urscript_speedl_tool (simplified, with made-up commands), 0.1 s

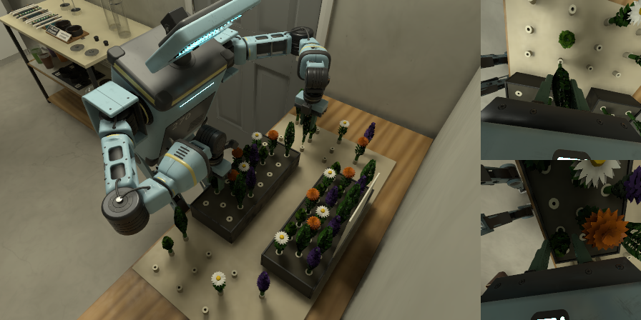R -93 875 678, -1 100 0, 80 0 -60, 42. L 253 846 943, 0 100 0, 79 0 -61, 32. Base. Camera 1014, -1 75 67, 100 1 0

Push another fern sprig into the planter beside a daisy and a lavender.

right: speedl(in_tool([0.000, 0.000, -0.018, 0.00, 0.00, 0.00]), a=5)
right: rq_move(138)
left: speedl(in_tool([-0.078, 0.055, -0.111, 0.00, 0.00, 0.00]), a=5)
left: rq_move(186)
set_base([0.000, 0.000, 0.00])
